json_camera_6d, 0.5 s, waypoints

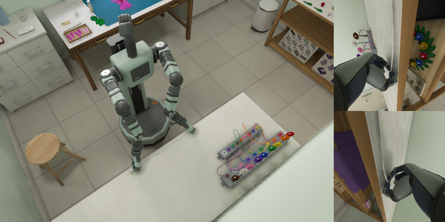R -225 399 1588, -51 72 47, 57 70 -43, 0, tips 14 30 90, 18 43 91, 6 37 55, -8 34 49. L 196 137 1730, 60 12 79, -45 -77 45, 0, tips 15 -29 90, 16 -45 91, 6 -37 55, -8 -35 49. Base. Camera 1570, -3 -50 -86
{"right": {"position": [-0.225, 0.399, 1.588], "rotation": [0.640, -0.046, 0.767, 0.571, 0.696, -0.434], "gripper": 0.000, "thumb": [0.014, 0.030, 0.090], "index": [0.018, 0.043, 0.091], "middle": [0.006, 0.037, 0.055], "ring": [-0.008, 0.034, 0.049]}, "left": {"position": [0.196, 0.137, 1.730], "rotation": [-0.664, 0.628, 0.407, -0.449, -0.769, 0.455], "gripper": 0.000, "thumb": [0.015, -0.029, 0.090], "index": [0.016, -0.045, 0.091], "middle": [0.006, -0.037, 0.055], "ring": [-0.008, -0.035, 0.049]}, "base": [0.000, 0.000, 0.000]}

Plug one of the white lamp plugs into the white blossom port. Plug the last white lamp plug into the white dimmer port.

{"right": {"position": [-0.217, 0.367, 1.549], "rotation": [0.710, -0.114, 0.695, 0.558, 0.693, -0.456], "gripper": 0.000, "thumb": [0.015, 0.034, 0.089], "index": [0.016, 0.040, 0.090], "middle": [0.006, 0.038, 0.053], "ring": [-0.008, 0.035, 0.048]}, "left": {"position": [0.185, 0.120, 1.686], "rotation": [-0.685, 0.671, 0.285, -0.496, -0.716, 0.492], "gripper": 0.000, "thumb": [0.015, -0.032, 0.089], "index": [0.016, -0.042, 0.090], "middle": [0.005, -0.037, 0.056], "ring": [-0.008, -0.034, 0.050]}, "base": [0.000, 0.000, 0.000]}
